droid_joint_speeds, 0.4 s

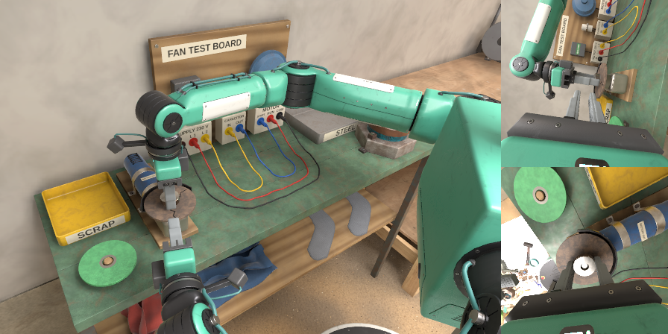R joints 90 7 -84 71 87 -96 -155, 658 38 116, 0 0 -100, 61 -79 0, 39. L joints 14 26 -7 120 -99 46 -126, 584 144 148, 57 -82 0, 0 0 -100, 17. Torso joints 580. Camera 328 533 656, 23 -76 -61, -94 -33 6

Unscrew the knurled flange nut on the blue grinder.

[0.00, 0.00, 0.01, 0.00, 0.00, 0.00, 0.05, 0.52, 0.00, 0.00, 0.00, 0.00, 0.00, 0.00, 0.00, 0.84, 0.000]
